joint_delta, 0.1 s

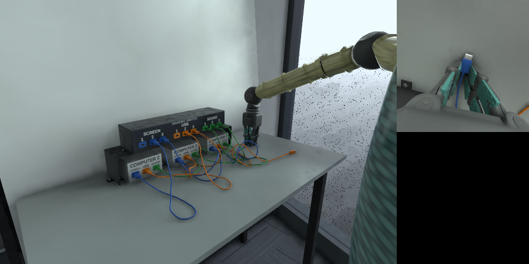R joints 104 43 48 68 -67 -64 97, 902 -467 18, 1 0 -100, -99 -16 -1, 18. Torso joints 620. Camera 79 353 430, 81 -50 -30, -53 -85 -2

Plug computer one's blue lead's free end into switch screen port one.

R505504505505496494500482 T501
